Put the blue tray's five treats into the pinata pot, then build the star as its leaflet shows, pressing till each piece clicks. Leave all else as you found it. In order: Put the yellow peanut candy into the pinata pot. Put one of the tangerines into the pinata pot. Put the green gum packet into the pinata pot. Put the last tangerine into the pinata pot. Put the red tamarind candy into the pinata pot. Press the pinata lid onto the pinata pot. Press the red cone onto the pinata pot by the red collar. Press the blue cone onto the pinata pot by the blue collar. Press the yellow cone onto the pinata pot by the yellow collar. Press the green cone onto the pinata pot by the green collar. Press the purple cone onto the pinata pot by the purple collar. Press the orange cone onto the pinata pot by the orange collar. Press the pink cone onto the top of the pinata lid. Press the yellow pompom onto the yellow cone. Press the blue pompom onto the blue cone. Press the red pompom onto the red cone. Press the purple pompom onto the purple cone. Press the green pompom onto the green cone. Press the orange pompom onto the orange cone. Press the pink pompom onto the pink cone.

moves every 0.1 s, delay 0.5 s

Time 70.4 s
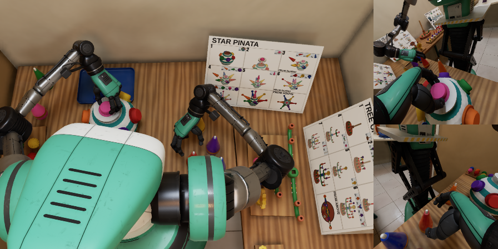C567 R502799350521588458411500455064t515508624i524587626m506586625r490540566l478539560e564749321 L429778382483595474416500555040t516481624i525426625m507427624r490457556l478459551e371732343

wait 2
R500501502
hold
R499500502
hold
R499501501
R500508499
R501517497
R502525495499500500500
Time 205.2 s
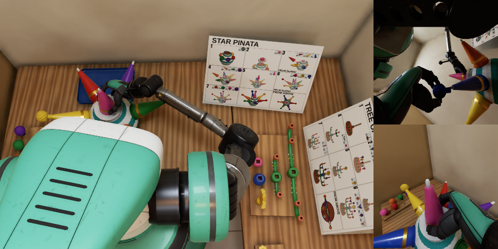C567 R427777382446574460440499580048t516514624i524575625m506577625r490543556l478542550e538742335 L406781322486489598427569497028t511475624i524431625m505434625r490457556l478458551e346732271

L501499502
L501499501
L501499500t506475492i498512497m499514494
L501500501t507472491i498514496m499516493
Lt505479494i498510497m500512495
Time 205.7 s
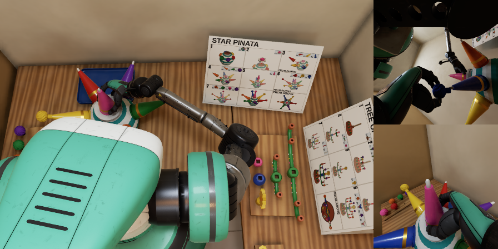C567 R427777382446574460440499580048t516514624i524575625m506577625r490543556l478542550e538742335 L406781322486489598427569497027t510475623i524431625m506433625r490457556l478458551e346732271

L500501503t504481495
Lt504478494i498511497m500513495
Lt504474492i498513497m500514494
L501501502t505471490i498514496m500515493
L501500501
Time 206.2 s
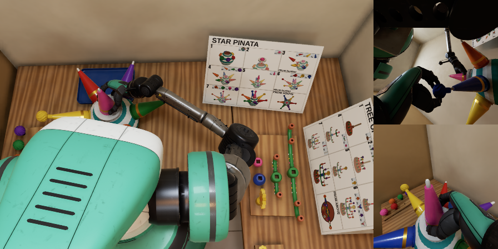C567 R427777382446574460440499580048t516514624i524575625m506577625r490543556l478542550e538742335 L406781322486489598427569497027t511475624i524431625m505433625r490457556l478458551e346732271

L501499501
L500500501
L500500499
L501501499
L502500501t505475492i498512497m499514494
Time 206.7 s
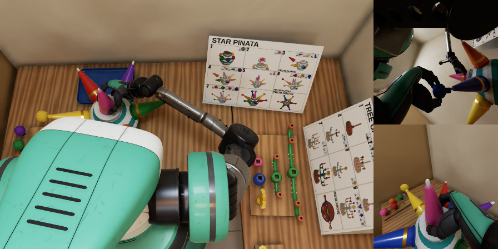C567 R427777382446574460440499580048t516514624i524575625m506577625r490543556l478542550e538742335 L406781322486489598427569498027t511475624i524431625m506433625r490457556l478458551e346732271

L502501502t504481495i498509498m499512496
Rt498527495 L501501503
Lt505478494i498511497m500513495
L501500504t505475492i498513496m500514494
Lt506472491i498514496m500516494
